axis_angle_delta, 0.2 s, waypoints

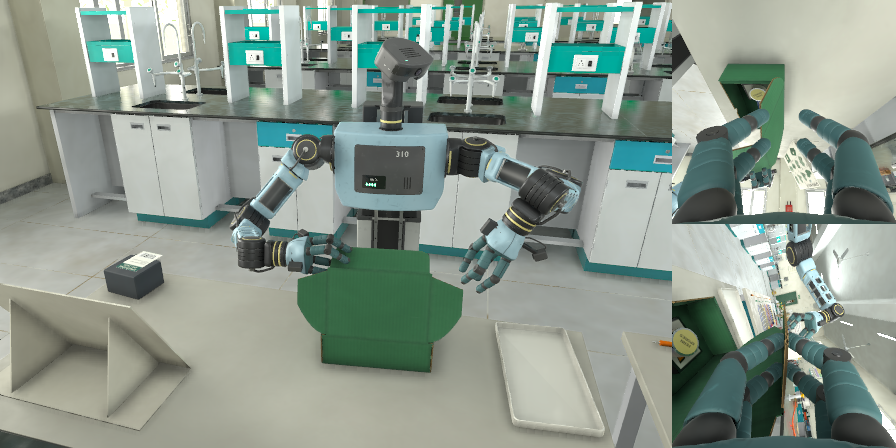R 472 -83 244, 1 100 1, 21 -1 98, 0, tips 19 -5 130, 19 7 131, -19 5 131, -19 -7 130. L 553 193 257, -1 -50 -87, 100 -1 0, 30, tips 18 23 131, 19 -23 131, -19 -23 131, -19 23 131. Base. Camera 1485 40 771, -91 -13 -40, -14 99 -1

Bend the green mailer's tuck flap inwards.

right position: 0.1 -0.1 -1.1; rotation: -0.04 -1.00 0.00 11.6; thumb: 0.0 2.6 -1.7; index: 0.0 -3.9 -3.3; middle: 0.0 -3.6 -3.0; ring: 0.0 3.6 -2.9
left position: 0.1 0.0 0.0; gripper: 3.0; thumb: 0.0 0.0 0.0; index: 0.0 0.0 0.0; middle: 0.0 -0.1 0.0; ring: 0.0 0.1 0.0
base: 0.0 0.0 0.0
